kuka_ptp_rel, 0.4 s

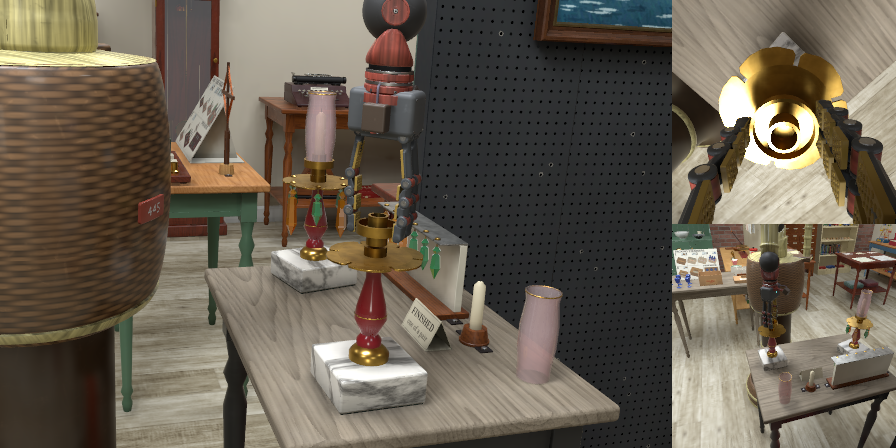R joints -16 13 55 91 3 21 113, 474 135 254, -1 1 -100, 99 -16 -1, 57. Torso joints 473. Base. Camera 683 -865 524, -25 93 -26, 96 27 6

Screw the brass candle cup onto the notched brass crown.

PTP_REL {A1 0.09, A2 0.26, A3 -0.36, A4 0.29, A5 0.53, A6 -0.39, A7 12.51}
GRIP(67.6)
